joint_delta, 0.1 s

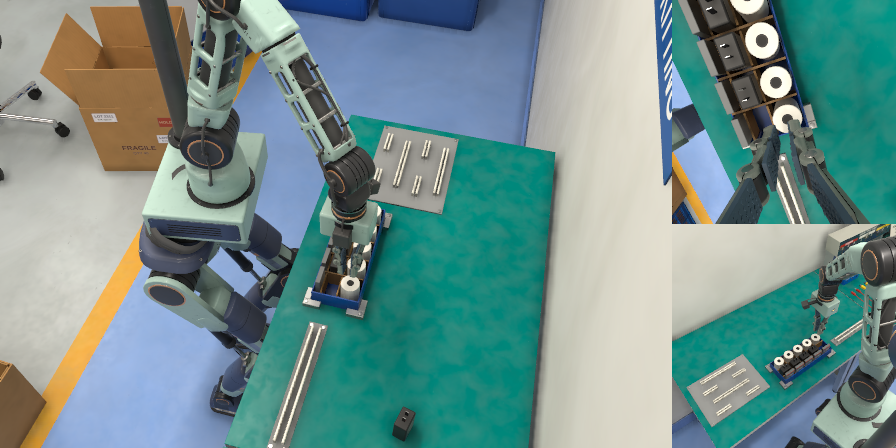R joints -2 10 -35 130 9 42 -117, 328 -175 923, 0 0 -100, 98 -20 0, 13. Torso joints 317. Base. Camera 387 -913 2000, -7 61 -79, 99 11 0

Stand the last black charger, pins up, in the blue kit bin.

R556571493420557527427499
